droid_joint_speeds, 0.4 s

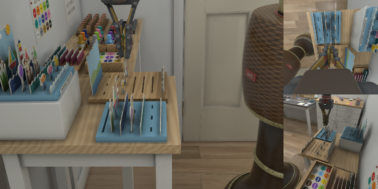R joints -10 22 26 85 -1 47 -61, 634 101 976, -1 -1 -100, 95 -31 0, 1. Torso joints 250. Camera 808 943 1261, -22 -87 -43, -96 26 -4

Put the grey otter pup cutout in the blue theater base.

[-0.11, 0.17, 0.11, -0.03, 0.00, -0.25, 0.11, 1.00, 0.000]
